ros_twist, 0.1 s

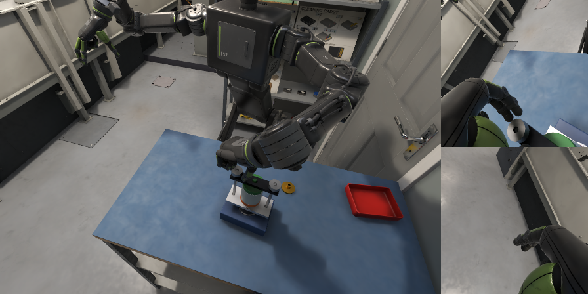R 437 -376 271, -1 0 -100, 92 -39 -1, 96, tips 15 -12 123, 24 105 124, 6 106 125, -10 40 66, -21 39 60. L 532 285 202, 0 0 -100, 31 95 0, 37, tips 15 -20 124, 24 -73 125, 6 -73 125, -10 -40 66, -22 -39 60. Base. Camera 829 422 639, -57 -37 -74, -57 82 2

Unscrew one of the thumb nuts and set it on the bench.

right_twist: {linear: {x: 0.003, y: -0.001, z: -0.002}, angular: {x: 0.00, y: 0.00, z: 0.00}}
right_gripper: {position: 0.096}
right_thumb: {thumb_x: 0.000, thumb_y: 0.000, thumb_z: 0.000}
right_index: {index_x: 0.000, index_y: 0.000, index_z: 0.000}
right_middle: {middle_x: 0.000, middle_y: 0.000, middle_z: 0.000}
right_ring: {ring_x: 0.000, ring_y: 0.000, ring_z: 0.000}
right_little: {little_x: 0.000, little_y: 0.000, little_z: 0.000}
left_twist: {linear: {x: 0.003, y: 0.000, z: -0.004}, angular: {x: 0.00, y: 0.00, z: 0.00}}
left_gripper: {position: 0.028}
left_thumb: {thumb_x: 0.000, thumb_y: 0.000, thumb_z: 0.000}
left_index: {index_x: 0.000, index_y: 0.000, index_z: 0.000}
left_middle: {middle_x: 0.000, middle_y: 0.000, middle_z: 0.000}
left_ring: {ring_x: 0.000, ring_y: 0.000, ring_z: 0.000}
left_little: {little_x: 0.000, little_y: 0.000, little_z: 0.000}
cmd_vel: {linear: {x: 0.000, y: 0.000}, angular: {z: 0.00}}
